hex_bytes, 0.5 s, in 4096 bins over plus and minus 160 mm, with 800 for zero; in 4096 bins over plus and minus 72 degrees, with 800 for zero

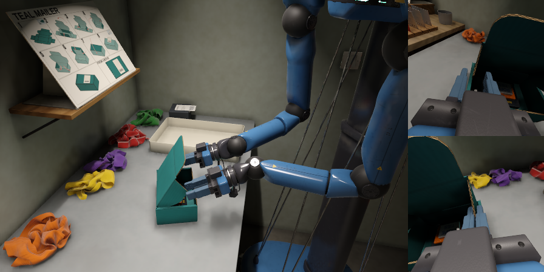R -88 617 912, -96 27 -7, -6 4 100, 6. L -40 602 726, -94 29 -16, -16 0 99, 36. Base. Camera 1548, 0 48 87, 100 -1 0

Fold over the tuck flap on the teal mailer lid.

800800800800800800F55A8E76853C7646B2A90863800800800
